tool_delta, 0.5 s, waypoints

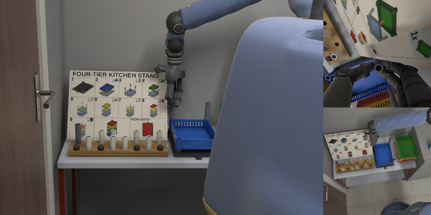R 72 493 1551, 2 100 5, 34 -6 94, 6, tips 0 -15 175, 15 16 178, -15 10 176. Camera 641, 2 31 95, 100 -5 0

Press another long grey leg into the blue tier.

R500500505500500500494t500507496i500494498m500495498
